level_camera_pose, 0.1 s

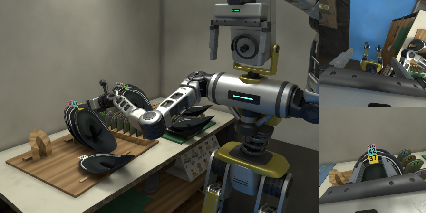R -350 413 1271, -81 30 51, 54 0 84, 52. L 184 97 672, 0 100 0, -78 0 63, 110. Base. Camera 628, 0 31 95, 100 -1 0
R413603568419530551554500584052 L546524418500600500422500563110 B500500500

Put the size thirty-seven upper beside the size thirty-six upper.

R410604569419529552554500584052
